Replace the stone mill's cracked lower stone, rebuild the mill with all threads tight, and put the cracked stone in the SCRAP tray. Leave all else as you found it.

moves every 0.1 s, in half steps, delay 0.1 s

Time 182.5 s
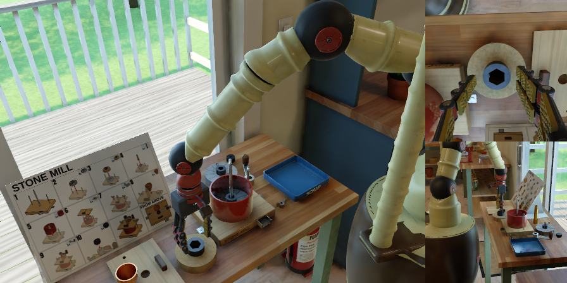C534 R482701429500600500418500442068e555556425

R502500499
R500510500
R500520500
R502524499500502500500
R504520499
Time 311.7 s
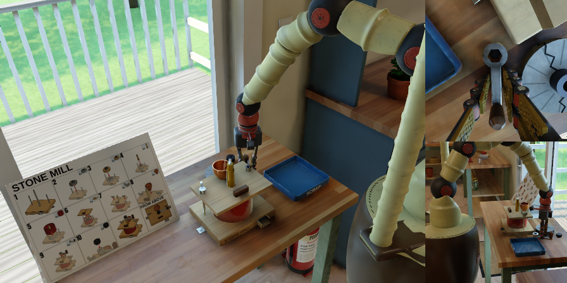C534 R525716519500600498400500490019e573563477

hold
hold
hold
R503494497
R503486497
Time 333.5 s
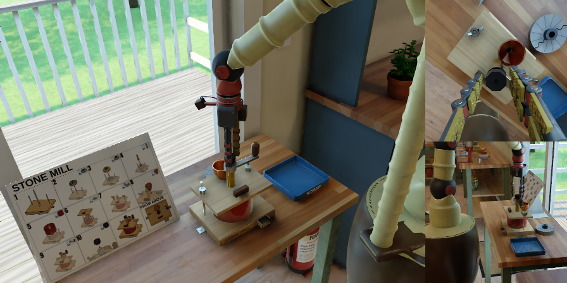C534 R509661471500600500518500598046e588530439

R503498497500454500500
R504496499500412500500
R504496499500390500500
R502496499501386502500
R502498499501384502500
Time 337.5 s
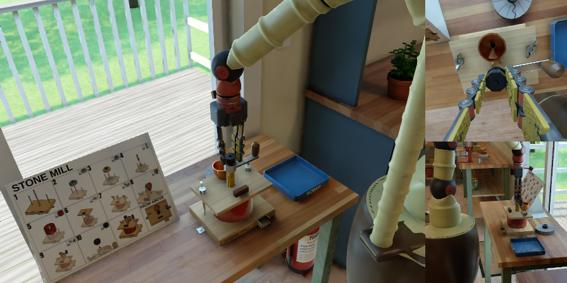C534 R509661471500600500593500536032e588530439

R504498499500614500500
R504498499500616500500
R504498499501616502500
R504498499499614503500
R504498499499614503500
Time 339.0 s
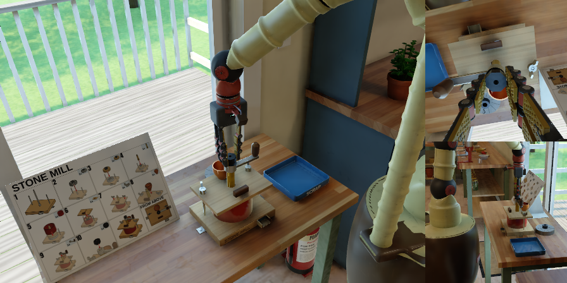C534 R508661471501600500406500466032e588530439

R503498497501616502500
R503498497501616502500
R503498497500616500500
R503498497500614500500
R503498497501614502500
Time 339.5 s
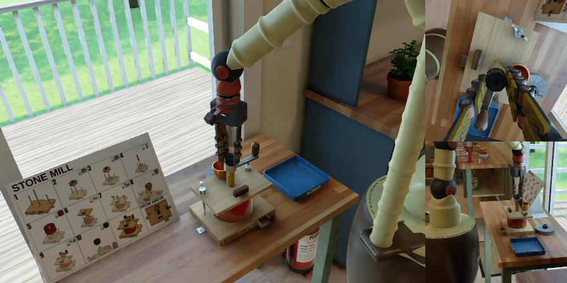C534 R509661471501600500424500565032e588530439

R503498497501616502500
R503498497500616500500
R503498497500608500514
R503498497501568502500
R504498499501526502500
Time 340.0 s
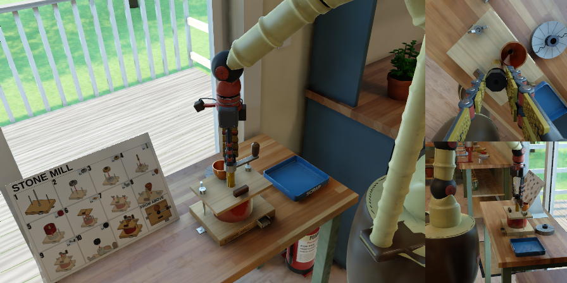C534 R509661471501600500507500600032e588530439

hold
hold
hold
hold
hold
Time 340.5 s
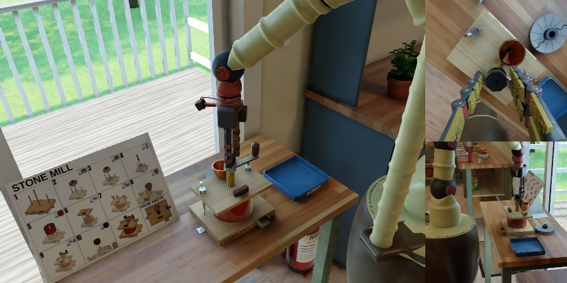C534 R509662471500600500519500598046e588530439

R501496497500492500500
R501496497500452500500
R501496497500410500500
R504496499500390500500
R504496499500386500500
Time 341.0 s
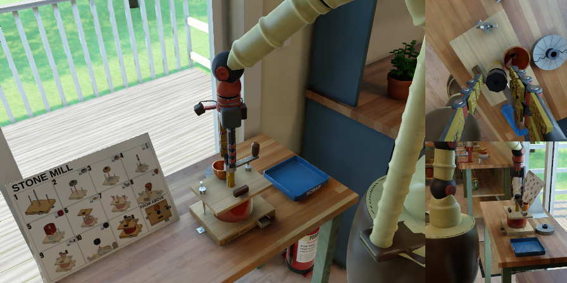C534 R509662471500600500475500597046e588530439

R504496499500384500500
R502496499500384500500
R502496499502386499500
R504496499503386501500
R504496499500384500500
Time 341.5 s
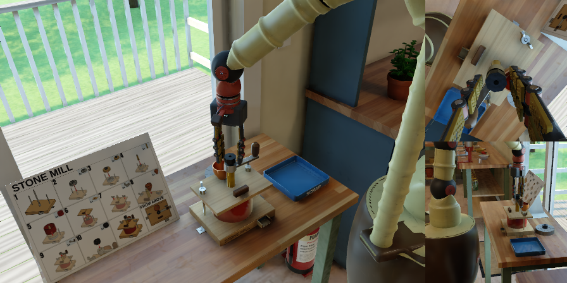C534 R509661471500600500407500536046e588530439

R504496499500384500500
R502498499500386500500
R502498499500386500500
R502496499500386500500
R504496499502384499500
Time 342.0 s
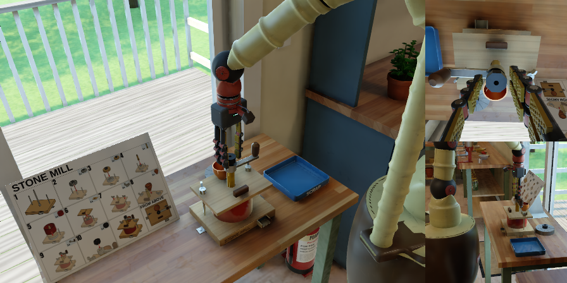C534 R509662471500600500430500429046e588530439

R503496497502384499500
R503496497500386500500
R502496499500386500500
R502498499501384502500
R502496499501384502500
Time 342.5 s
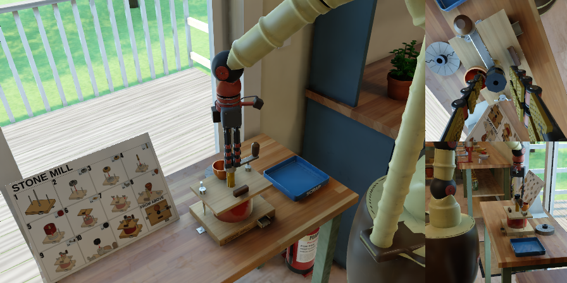C534 R509661471500600500528500404046e588530439

R504496499500386500500
R504496499502386499500
R503498497502386499500
R501496497500384500500
R502496499500384500500
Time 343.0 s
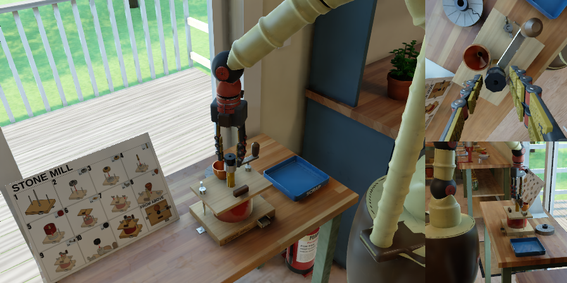C534 R509662471501600500597499477046e588530439

R504496499501386502500
R504496499501394502474
R504496499500432500500
R502496499500474500500
hold
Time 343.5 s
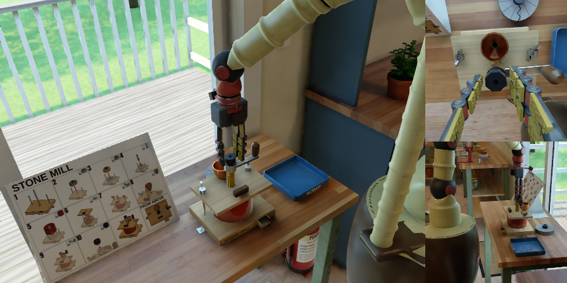C534 R509661471500600500583500556046e588530439

hold
hold
hold
hold
hold
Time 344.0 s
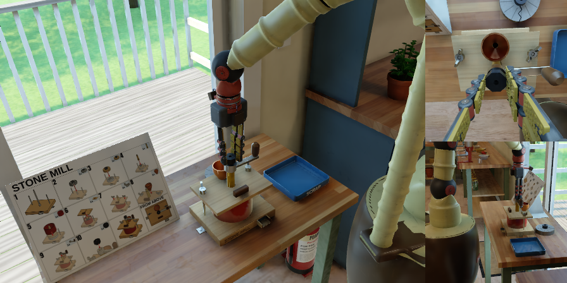C534 R509661471500600500583500556033e588530439

hold
hold
hold
R503498497500546500500
R503498497500594500500
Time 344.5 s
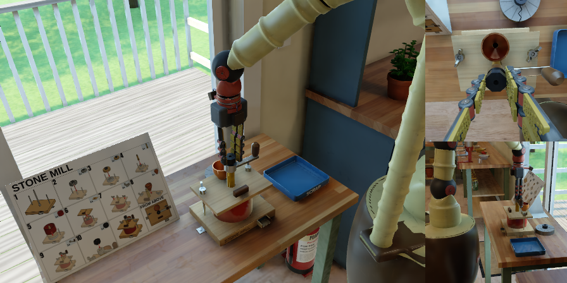C534 R509661471500600500584500554032e588530439

R504498499500614500500
R504498499500614500500
R504498499500616500500
R504498499500616500500
R504498499498616501500
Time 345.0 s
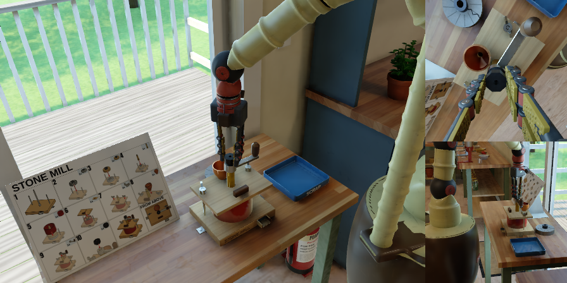C534 R509662471500600500593500464032e588530439

R504498499498614501500
R504498499498614501500
R504498499498616501500
R504498499498616501500
R504498499498616501500
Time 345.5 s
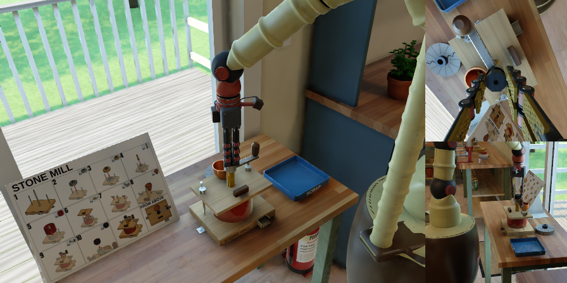C534 R509662471501600500504500400032e588530439

R504498499499616503500
R504498499499614503500
R504498499499614503500
R504498499499616503500
R504498499499616503500
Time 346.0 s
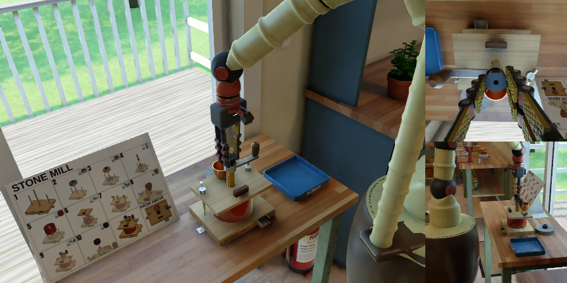C534 R508662471501600500415501447032e588530439

R504498499499616503500
R504498499499614503500
R504498499501614502500
R504498499501616502500
R504498499501616502500
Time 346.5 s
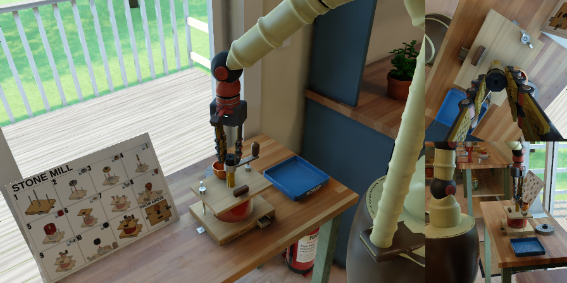C534 R508662471501600500412501548032e587530439

R504498499501616502500
R504498499501616502500
R504498499501614502500
R504498499501606502514
R504498499501568502500
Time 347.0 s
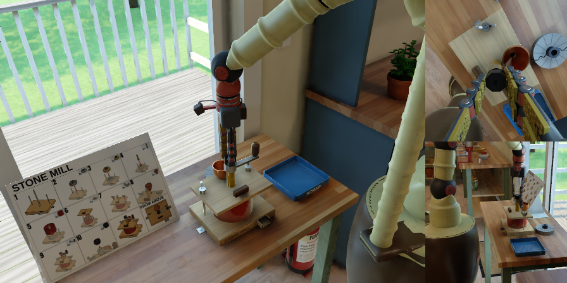C534 R509662471501600500488500599032e587530439

R504498499501526502500
hold
hold
hold
R501496497500492500500
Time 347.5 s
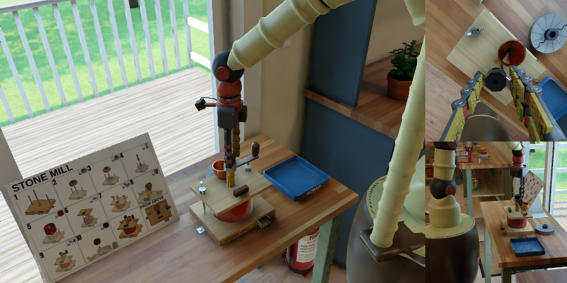C534 R509662471500600500518500598046e588530439

R501496497500454500500
R501496497502410499500
R504496499503388501500
R504496499500386500500
R504496499500386500500
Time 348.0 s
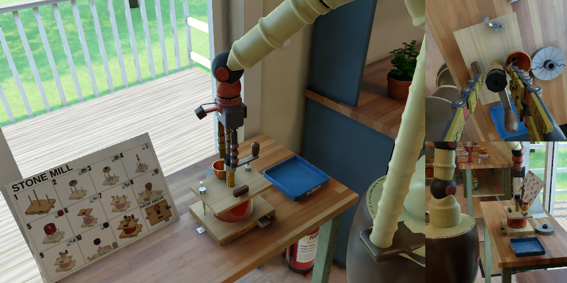C534 R509662471500600500465500594046e588530439

R502496499500386500500
R504496499500384500500
R504496499500384500500
R504496499500386500500
R502496499500386500500
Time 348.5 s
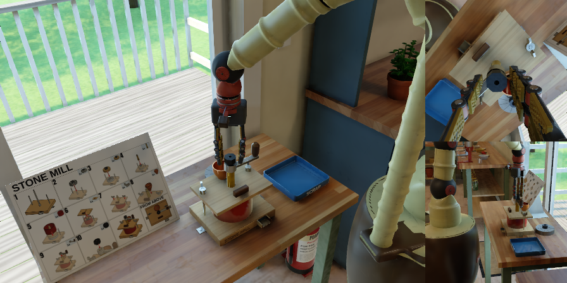C534 R509662471500600500400500505046e588530439

R502496499500384500500
R502498499503384501500
R503498497503386501500
R503496497500386500500
R502496499500386500500
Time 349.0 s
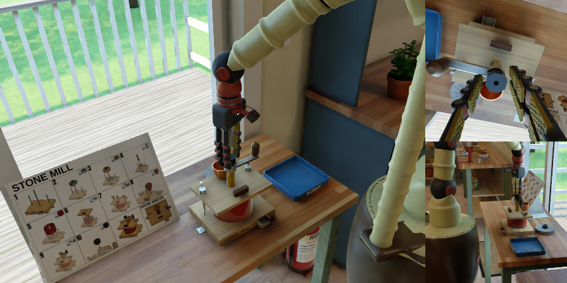C534 R509662470500600500446500416046e588530439

R502496499500384500500
R504496499502384499500
R504496499502386499500
R503498497500386500500
R501498497500384500500
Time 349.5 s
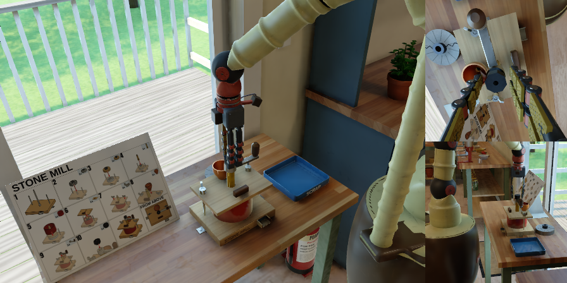C534 R509662471501600500547500412046e588530439

R502496499501384502500
R502496499501386502500
R504496499500386500500
R504496499502386499500
R502496499502384499500
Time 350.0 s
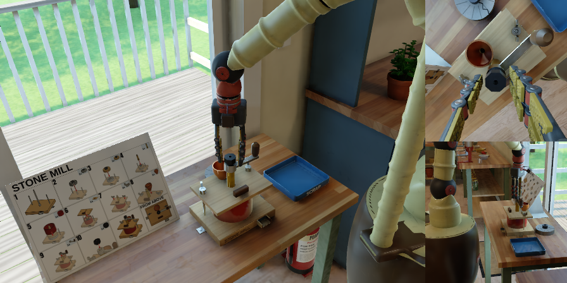C534 R509662471500600500600500498046e588530439

R503496497500392500474
R503496497500432500500
hold
R502496499501496502500
hold
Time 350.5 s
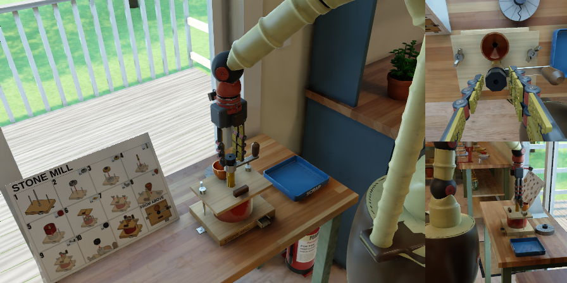C534 R509662471501600500583499556041e588530439

hold
hold
hold
hold
hold
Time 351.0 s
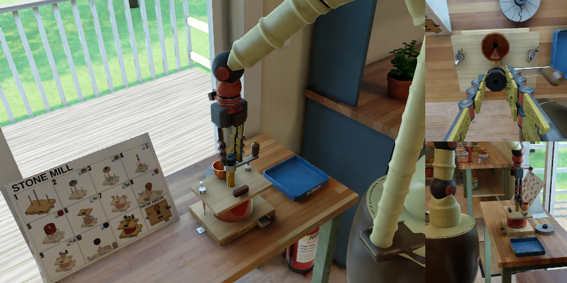C534 R509662471500600500582500557032e588530439

hold
hold
R504498499500548500500
R504498499500594500500
R504498499498614501500
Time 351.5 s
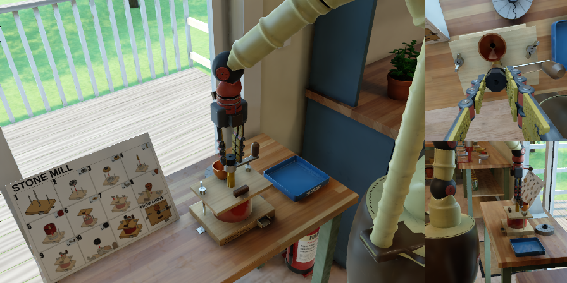C534 R509662471500600500593500536032e588530439

R504498499498614501500
R504498499498616501500
R504498499498616501500
R504498499498616501500
R504498499498614501500
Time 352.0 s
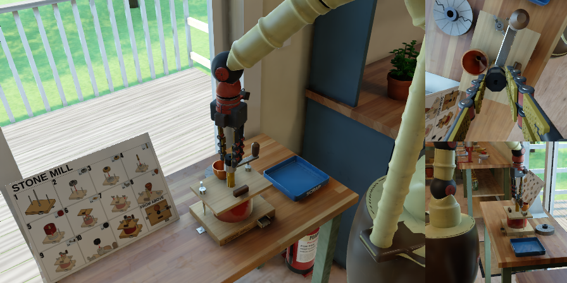C534 R508662471501600501578500437032e588530439

R504498499499614503500
R504498499499616503500
R504498499499616503500
R504498499499616503500
R504498499499616503500
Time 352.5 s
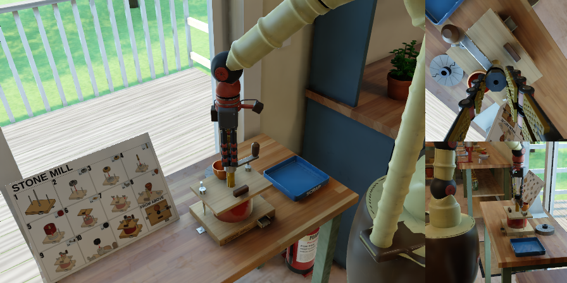C534 R508662471501600500494500400032e587530439

R506498498499614503500
R506498498499614503500
R506498498499616503500
R506498498501616502500
R503498497501616502500
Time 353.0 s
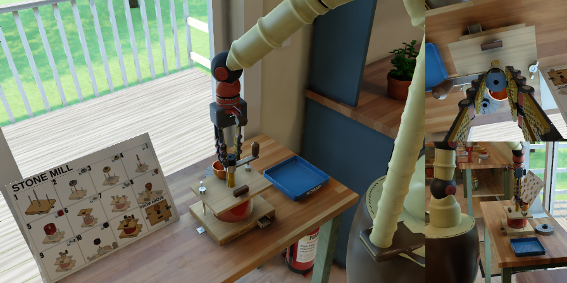C534 R508662471501600500406501466032e587530439

R503498497501616502500
R503498497501614502500
R503498497501614502500
R503498497501616502500
R503498497501616502500
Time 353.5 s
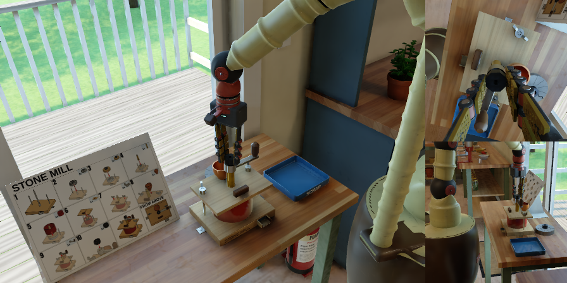C534 R509662471501600500424501565032e587531439

R503498497501616502500
R503498497501616502500
R503498497501608502514
R503498497501568502500
hold
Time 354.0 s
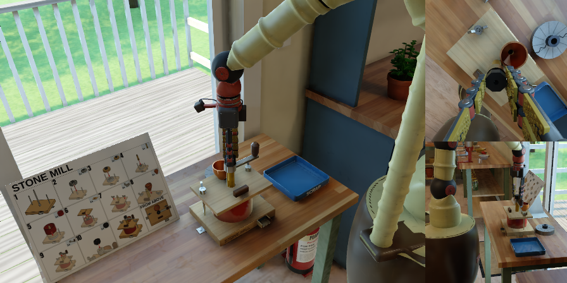C534 R509662471500600500514500599032e587530439

hold
R504498499500500500500
R502496499
R502496499501492502500
R502496499501452502500
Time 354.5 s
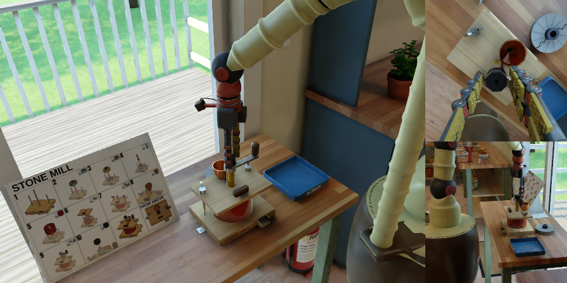C534 R509662471500600500518500598046e587531439

R504496499502410499500
R502496499502388499500
R501496497500384500500
R504496499500382500500
R504496499500382500500
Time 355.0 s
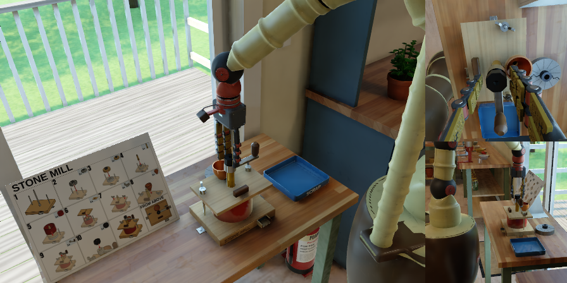C534 R509662471500600500446500584046e587531439

R504496499500384500500
R502496499500384500500
R502496499500384500500
R502496499500384500500
R504498499500384500500
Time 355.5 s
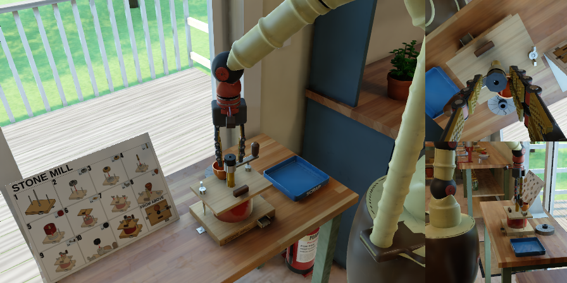C534 R509662471500600500402500482046e587530439

R504498499501384502500
R504496499501384502500
R502496499502382499500
R501496497502382499500
R501498497500384500500
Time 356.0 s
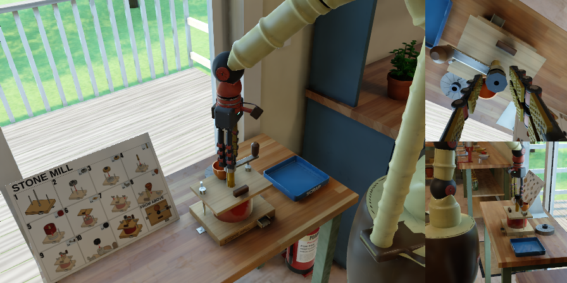C534 R509662471500600500470500405046e588530439

R504496499500384500500
R504496499500384500500
R504496499501384502500
R502496499503384501500
R504496499503384501500
